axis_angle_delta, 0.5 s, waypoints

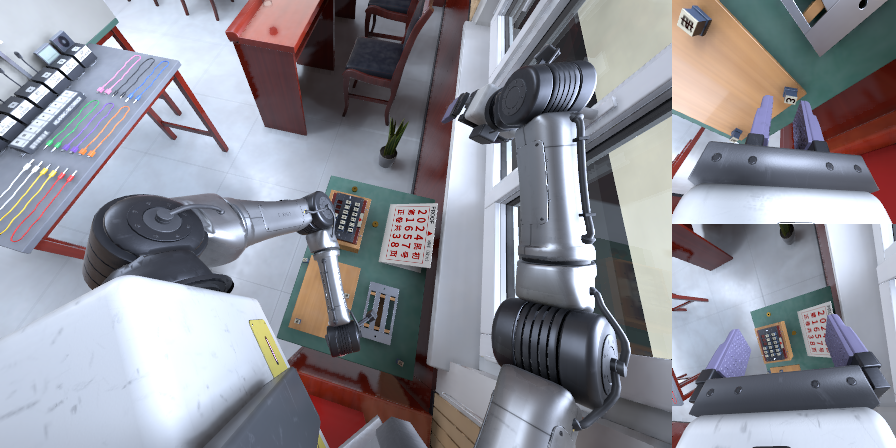R 633 205 517, 35 45 -82, 57 -80 -19, 94. L 176 -9 79, 0 0 -100, -22 -98 0, 28. Base. Head 57 68. Camera 191 47 875, 20 31 -93, 84 -54 0

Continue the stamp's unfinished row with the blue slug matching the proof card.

right position: 0.0 0.1 0.0; rotation: 0.84 -0.52 0.13 0.1
left position: -0.6 -0.9 -1.7; rotation: 0.00 0.00 -1.00 1.5
base: 0.0 0.0 0.0
